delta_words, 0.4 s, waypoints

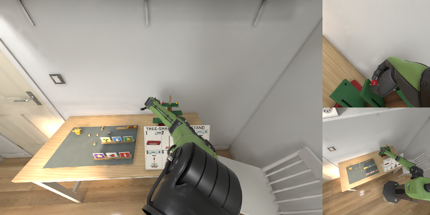R -25 601 715, 33 93 16, -4 -15 99, 13, tips 15 32 124, 24 60 125, 6 59 125, -10 43 56. Base. Head -60 39. Camera 782, 0 63 78, 100 0 0

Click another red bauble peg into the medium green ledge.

R left 1 down 4 ccw 2 tipright 1 close 12t501513496i499492498m500494498r500499501 B500500500 E500500
